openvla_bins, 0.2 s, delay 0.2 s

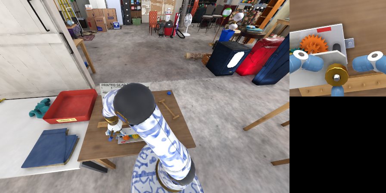R -188 252 685, -1 69 72, -84 -40 37, 42, tips 0 -29 133, 25 15 132, -25 14 132. Base. Camera 778, 0 -68 -73

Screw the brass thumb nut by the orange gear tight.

128 128 128 129 70 63 75 128 128 128 128 128 128 128 128 128 128 128 128
